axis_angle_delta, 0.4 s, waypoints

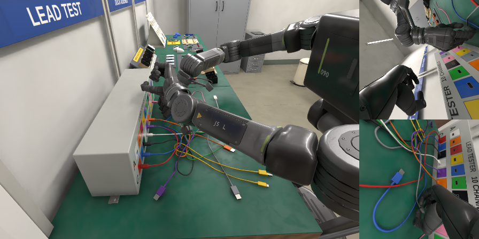R 600 -167 2, 29 -36 -89, 52 84 -17, 5, tips 17 32 107, 18 61 107, 6 43 74, -10 40 66, -22 39 60. L 660 -49 207, 89 -45 1, 44 87 -22, 10, tips 17 -29 106, 18 -65 108, 6 -43 74, -10 -40 66, -21 -39 60. Base. Camera 569 512 431, -2 -83 -56, -100 4 -2

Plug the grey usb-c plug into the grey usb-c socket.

right position: 0.2 0.2 0.1; rotation: -0.87 0.48 -0.05 2.0; gripper: 0.6; index: 0.0 0.1 0.1; middle: 0.0 0.0 -0.1; ring: 0.0 0.0 0.0; little: 0.1 0.0 0.0
left position: 0.0 0.0 0.0; gripper: 1.0; thumb: 0.0 0.0 0.0; index: 0.0 0.1 0.0; middle: 0.0 0.0 0.0; ring: 0.0 0.0 0.0; little: 0.0 0.0 0.0
base: 0.0 0.0 0.0
